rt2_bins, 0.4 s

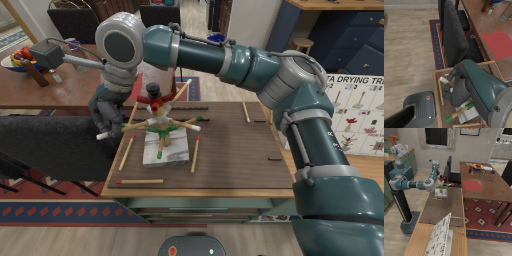R 343 198 244, -50 -3 -87, 50 81 -32, 1, tips 18 35 106, 19 56 108, 7 45 63, -10 42 56, -22 41 51. Base. Head 0 50. Camera 130 -1 535, 64 0 -77, 0 -100 0

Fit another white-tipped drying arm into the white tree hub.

0 138 120 122 128 128 128 255 128 128 128 128 128 128 128 128 128 128 128 128 128 128 128 128 128 128 128 128
